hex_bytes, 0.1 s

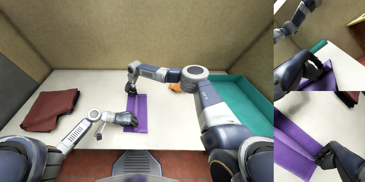R -15 573 421, 48 88 0, -88 48 0, 0, tips 15 36 125, 22 52 126, 6 52 125, -13 47 122, -28 49 109. L -13 573 184, 57 82 -1, -82 57 0, 0, tips 15 -38 124, 22 -53 126, 9 -53 127, -13 -47 122, -28 -49 109. Base. Head 0 52. Camera 622, 0 79 62, 100 0 0

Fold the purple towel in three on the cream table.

8008147ED800800800FFF8008008008008008008008008008008008008008008007FF8147E4800800800FFF800800800800800800800800800800800800800800800800800800800800
